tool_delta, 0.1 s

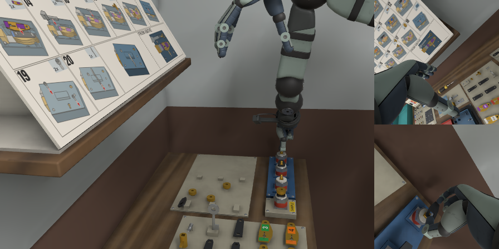R 261 462 1008, 1 100 0, 23 0 97, 22, tips 13 15 91, 14 62 92, 5 37 54, -8 36 48. L 98 87 558, 0 100 0, 100 0 -9, 81, tips 13 10 103, 18 -89 104, 3 -89 105, -11 -90 102. Base. Camera 1320, -2 34 94, 100 6 0

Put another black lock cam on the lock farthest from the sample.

R499500500500501500485t500503499i501495499m500500500r500500500 L500500500 B500500500
